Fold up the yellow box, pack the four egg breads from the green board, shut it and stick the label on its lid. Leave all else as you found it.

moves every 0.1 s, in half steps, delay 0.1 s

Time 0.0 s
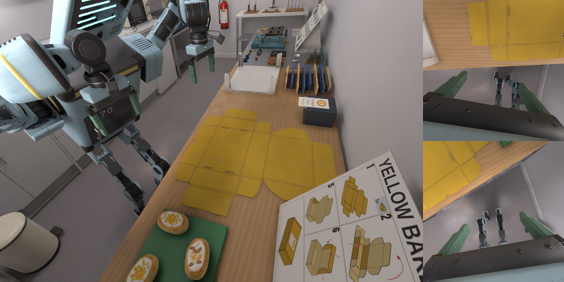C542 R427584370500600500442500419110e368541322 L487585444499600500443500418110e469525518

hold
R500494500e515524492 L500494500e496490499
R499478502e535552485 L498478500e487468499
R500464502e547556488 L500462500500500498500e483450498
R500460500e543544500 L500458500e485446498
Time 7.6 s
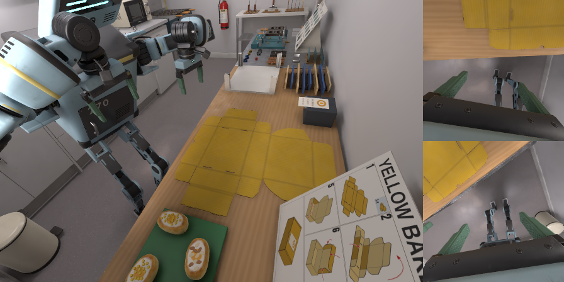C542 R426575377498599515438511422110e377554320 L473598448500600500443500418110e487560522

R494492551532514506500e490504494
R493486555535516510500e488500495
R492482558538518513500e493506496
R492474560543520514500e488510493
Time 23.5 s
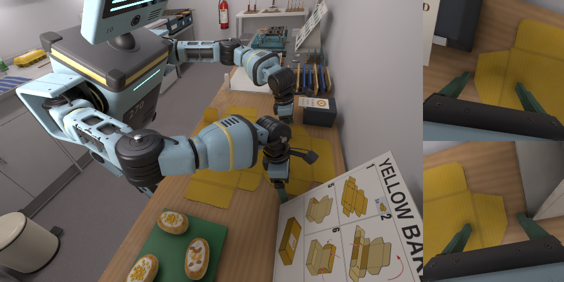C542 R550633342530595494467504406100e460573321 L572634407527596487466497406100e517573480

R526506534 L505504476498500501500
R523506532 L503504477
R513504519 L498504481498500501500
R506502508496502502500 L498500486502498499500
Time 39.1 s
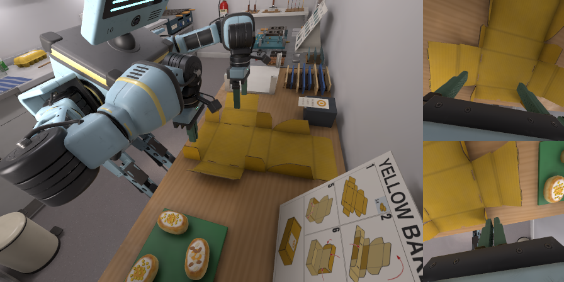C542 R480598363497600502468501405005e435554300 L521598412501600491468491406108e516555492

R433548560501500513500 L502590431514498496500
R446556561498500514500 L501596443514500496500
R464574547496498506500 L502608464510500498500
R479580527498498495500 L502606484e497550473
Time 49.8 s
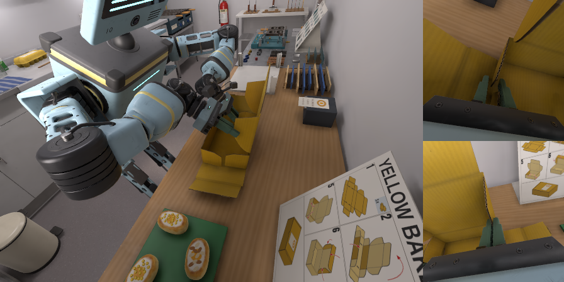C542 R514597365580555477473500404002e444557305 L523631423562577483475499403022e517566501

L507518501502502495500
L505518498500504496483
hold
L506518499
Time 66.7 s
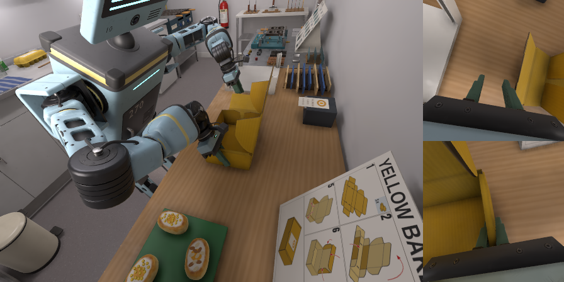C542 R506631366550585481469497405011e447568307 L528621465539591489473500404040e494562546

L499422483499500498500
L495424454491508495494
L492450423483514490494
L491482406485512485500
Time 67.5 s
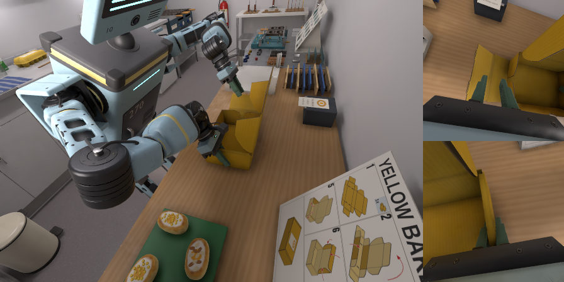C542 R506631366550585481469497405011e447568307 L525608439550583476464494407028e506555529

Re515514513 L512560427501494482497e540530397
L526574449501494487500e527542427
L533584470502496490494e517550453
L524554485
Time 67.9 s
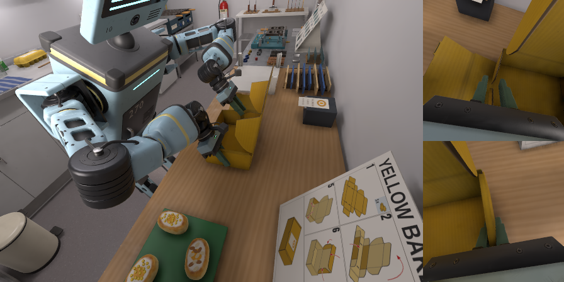C542 R506631366550585481469497405011e447568307 L527622423560577479468499405025e515561507

L508520494499500498494
hold
hold
hold
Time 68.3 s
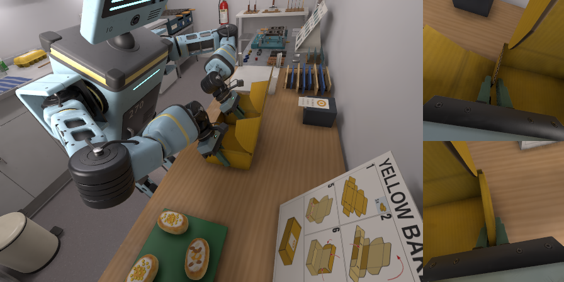C542 R506631366550585481469497405011e447568307 L529628421562575479468500405013e516565504

L503502501501500502496
hold
L504502498500500500497
hold
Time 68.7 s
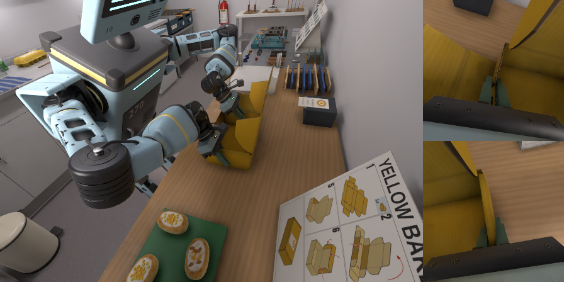C542 R506631366550585481469497405011e447568307 L529629421562576479468500405009e516565504

L504502500500500500497
hold
hold
L503502503500500500504
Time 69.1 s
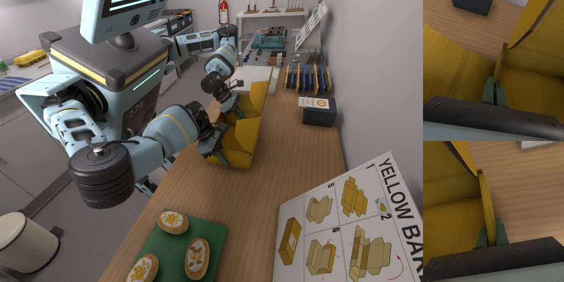C542 R506631366550585481469497405011e448568307 L529629421562576479468500405002e516565504

hold
hold
L505504502
L507508501
L509514500
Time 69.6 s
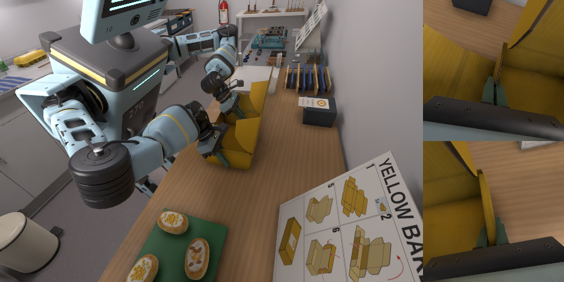C542 R506631366550585481469497405011e448568307 L529629421562576479468500405002e516565504

L509518500
L512524501
L513528501
L513532501
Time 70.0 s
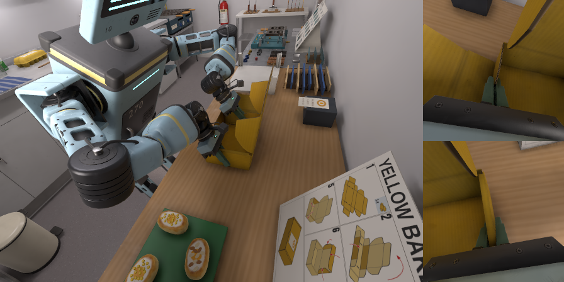C542 R506631366550585481469497405011e448568307 L529629421562576479468500405002e516566504

hold
hold
hold
hold
L513532501501500502507
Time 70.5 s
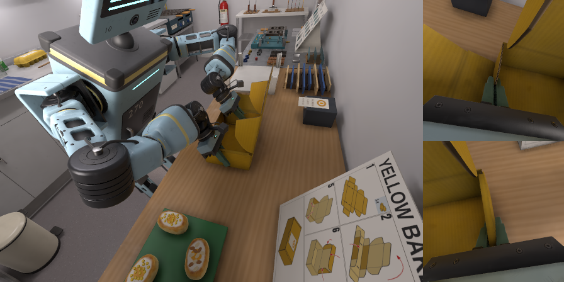C542 R506631366550585481469497405011e448568307 L529629420562575479468500405002e516566504

hold
hold
hold
L510522502
hold
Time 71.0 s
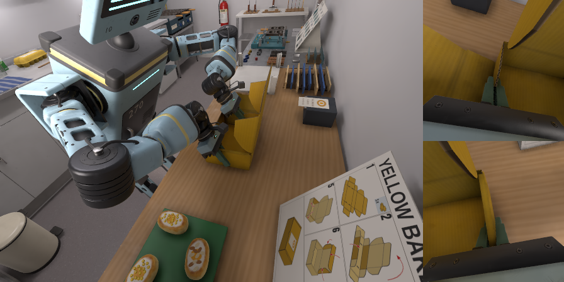C542 R506631366550585481469497405011e448568307 L529630420561576479468500405003e516567503

hold
R504530494489508494500 L508526503501500502500
R507530495489512494510 L506528504501500506500
R508530494 L503532503501500508500
R508532494 L502532504502500510500
R508532499493506494500
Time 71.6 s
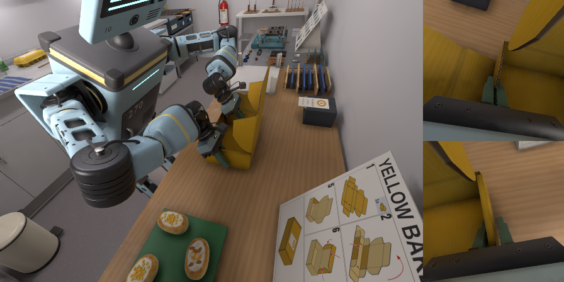C542 R506631365549584479466496406021e448569308 L529631420558579480468500405003e516567503

R508532499495504493500
R509532500497502493497 L503526503501500502500
R509532500497500493500
R509532500497500493497
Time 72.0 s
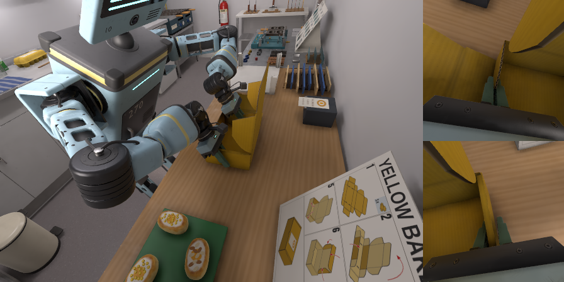C542 R506631365550584480466498406018e448569307 L529631420557580481468500405003e516567503

R508532499499500492500
R508534499498500495497
hold
hold
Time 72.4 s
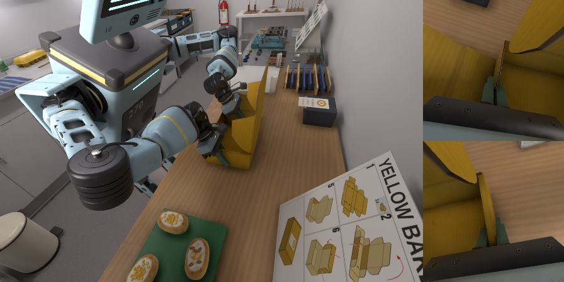C542 R506631366550585482467500406012e447569307 L529631420557580481468500405003e516567503

L502516504499500498490
L500506504498500495521e500498504
L500498504496500491500
R508532494494502492503 L501490502494500487515
L498486501
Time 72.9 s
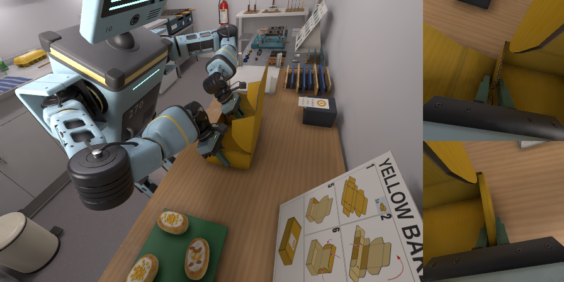C542 R506631366550585482467500405012e447569307 L529631421558579481468500405018e516566504

R507532497495502493497 L491480504498500496504
L473458512498504510500
L460436522498508521510e486456548
L477436543501506522500e478452564
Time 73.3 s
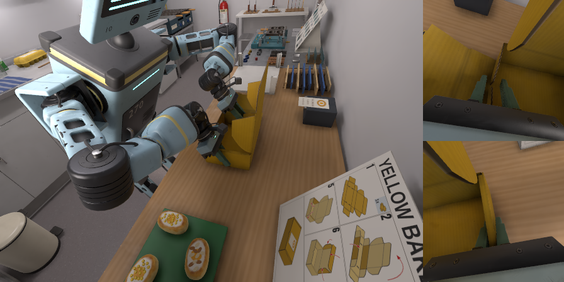C542 R506631366551584482468500405012e447569307 L525625422559578478467498406030e515563506

Re507518506 L502448560506502519500e470462576
L527458576507498516500e464478586
R507534495496502495503 L542466586508498514500e457490587
L549470592509498511500e454496584
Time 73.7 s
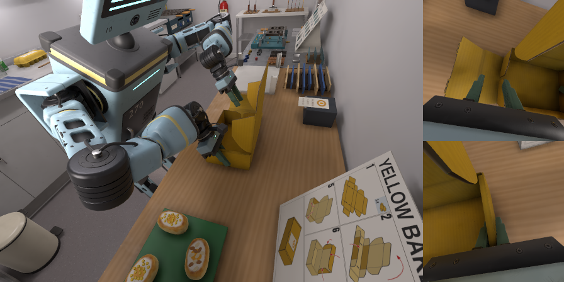C542 R506631366551584482468500405012e447569307 L524612435547586479466496406040e509555523

L548474590509496511500e455500572
R507532495495502493497 L542496586508498509500e458510562
L536524578506498508500e461522556
L524558550504498505500e478526534
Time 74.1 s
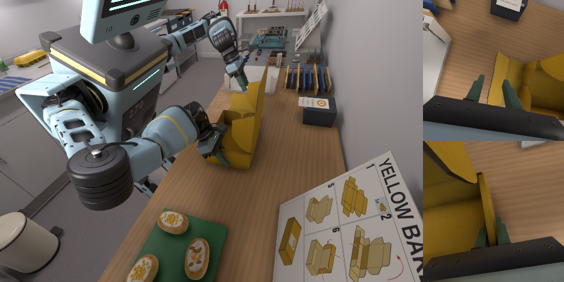C542 R506631366551584483468500405015e447569307 L532606453541590484467499405040e499556540

L511580519
L503558503
hold
R507532495495502493503
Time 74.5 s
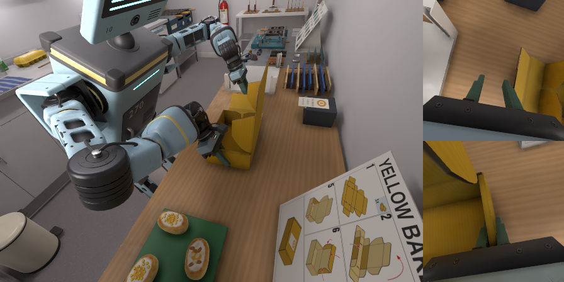C542 R506631366551584483468500405012e447569306 L536619462539591487468500405040e496561544

hold
L504504498
R507532495495502493497
hold
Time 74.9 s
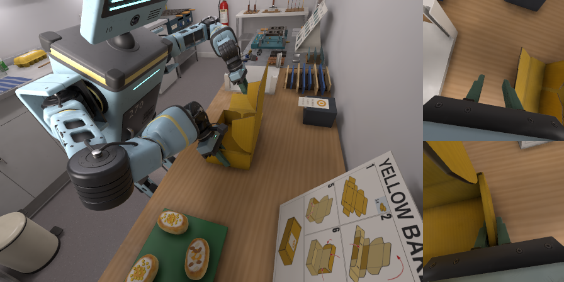C542 R506631366551584482468500405015e447569307 L536619462539591487468500405040e496561544

hold
hold
hold
R507534495496502495497 L505504498
hold
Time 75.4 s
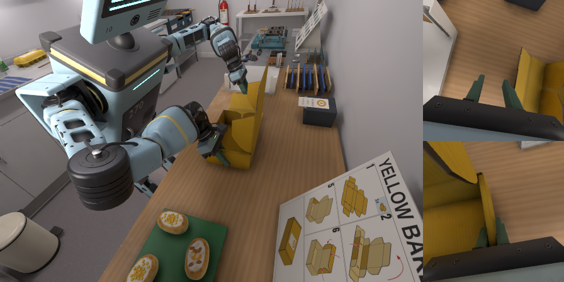C542 R506631366551584482468500405012e447569307 L536619462539591487468500405040e496561544

R507532495495502493500
hold
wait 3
R507528495 L494504472
R507526495 L486504447497502503506
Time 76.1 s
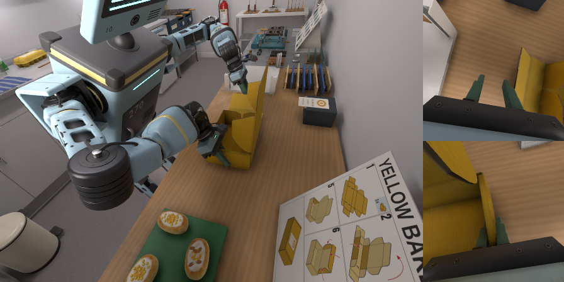C542 R506631366551584482468500405011e447569307 L536620461539591487468500405040e496561544

L485494441482510508500
L487480445466516513506
L487474447458520514500
R507526497 L486478438458520514509
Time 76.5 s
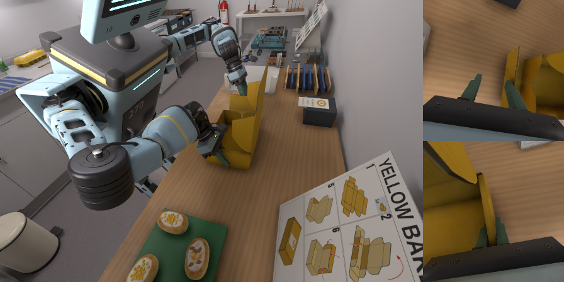C542 R506631366551584482467499405011e447569307 L532616450532590469462482409051e499562541

L486484434462520512500e498506505
L487490436464518513506
L488496438466516513500
L488502442471514508497
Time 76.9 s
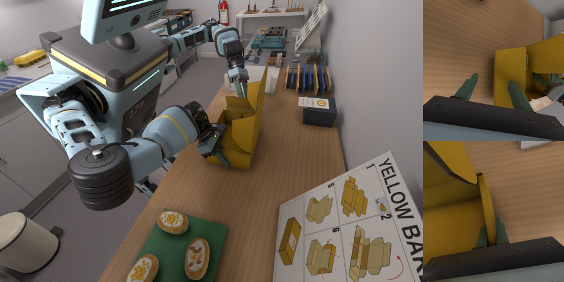C542 R506631366551584482467499405011e447569307 L529613436517579441454454424066e498564543

L487506447479512507500
L485508446485508505493
L486516447
L489524459504498498493
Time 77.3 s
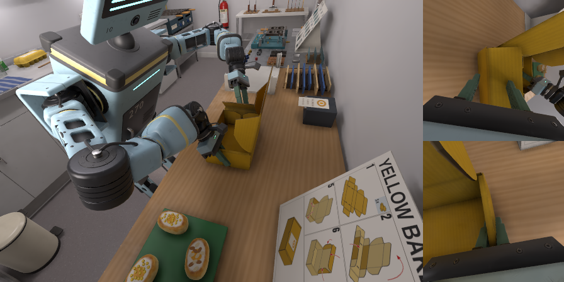C542 R506631366551584482467500405011e447569307 L525613425509570429451441436058e500567539

L492528473517492495500
L496532480528488490496e531478447
L500532485536482482500e536474432
L506528489539480479497e535470421
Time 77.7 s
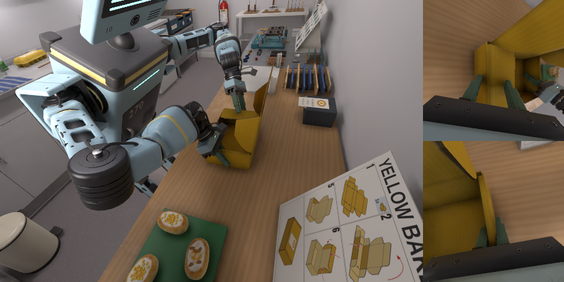C542 R506631366551584482467499405011e447569307 L523618419518578440452454425048e506566530

L509528496539478479500
L513528499534480478495
L512534501525484482500
L512534503520486485495
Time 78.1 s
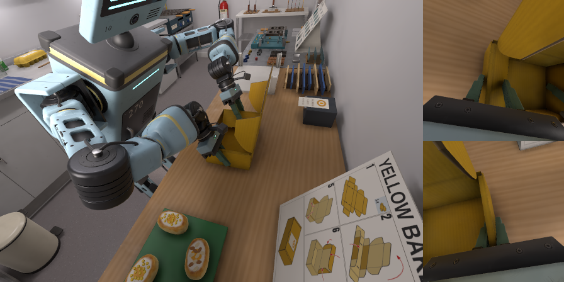C542 R507631366551584482467499406011e447569307 L524623418539586466459483410040e513561514

L513536505515488485500
L512534503511490486489
L512522508511492491500
L512512508508494494488
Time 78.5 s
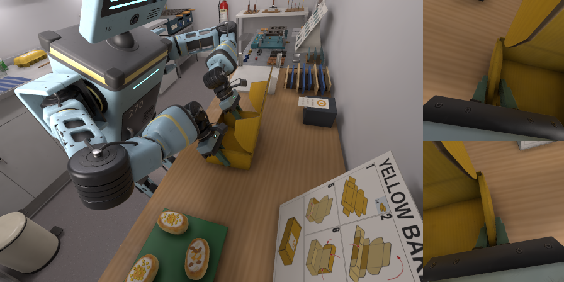C542 R506631366551584482467499406011e447569307 L526628419550584478466495406025e516563505

L512510512
L512508512504498498490
L511504510506500499490
L510500509506500499491
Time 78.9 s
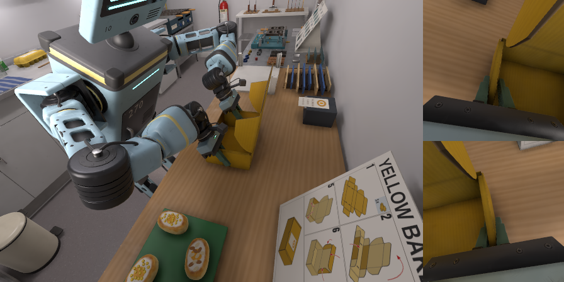C542 R507631366551584482467499406011e447569307 L526628420553583480467498405018e516563504

L510498507e499490494
L508496503504498498495e500488496
hold
L507498501502500499500
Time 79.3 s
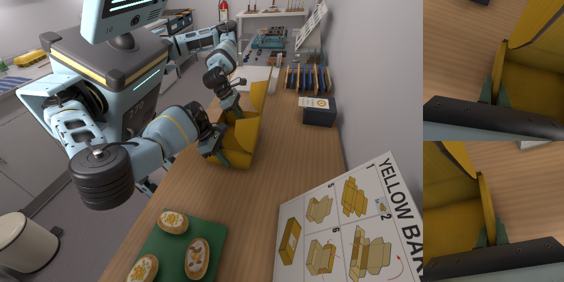C542 R507631366551584482467499406011e447569307 L527628421553583481468499405010e516561504

hold
hold
L503508501502498499500
L502520504505496498500
L502528504508494499500
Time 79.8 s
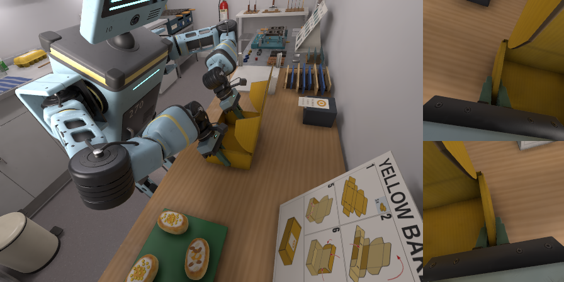C542 R507631366551584482467499406011e447569307 L527628421554583483468501405009e516561503

L502538505509494500500
L502546504507494501500
L502550504
L502546504
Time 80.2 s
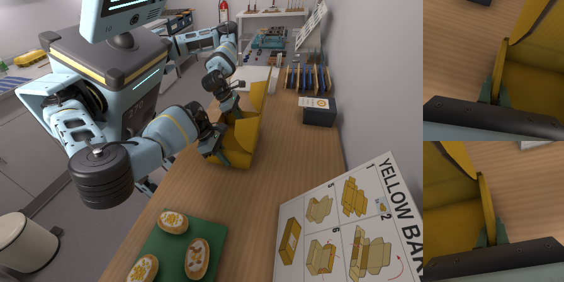C542 R507631366551584482467499406011e447569307 L527629421555582485469503405011e516563501

L503546503
L503544503507494501495
hold
L505540502504496498500
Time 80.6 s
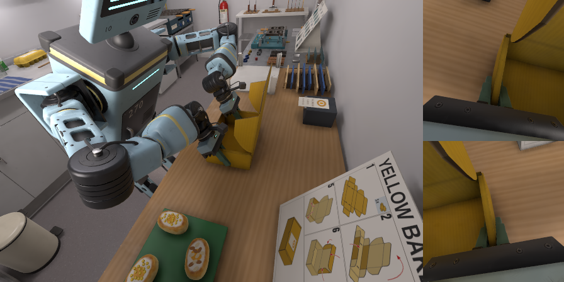C542 R507631366551584482467499406011e447569307 L527631422554583485469503405010e516564501

L505540502504498498500e502512486
L504540500502500499500
L504540500499500498500
L504540500499500498500
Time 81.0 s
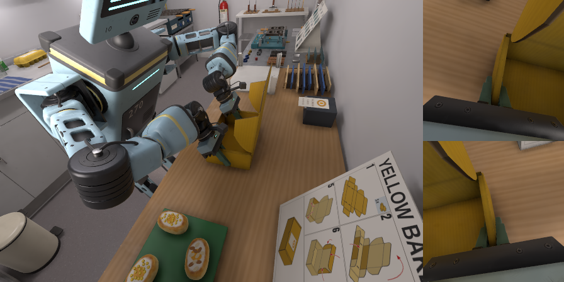C542 R507631366551584482467499406011e447569307 L526631421553583484469501405009e516563502

hold
hold
hold
hold
R507514497498500495497 L506526499497500499507
